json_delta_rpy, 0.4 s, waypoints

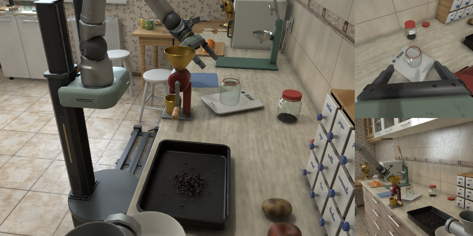R 539 -37 177, 73 -30 -62, -38 -92 0, 110. Base. Camera 580 -1217 574, -12 86 -49, 99 14 1

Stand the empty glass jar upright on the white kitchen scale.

{"done": true}
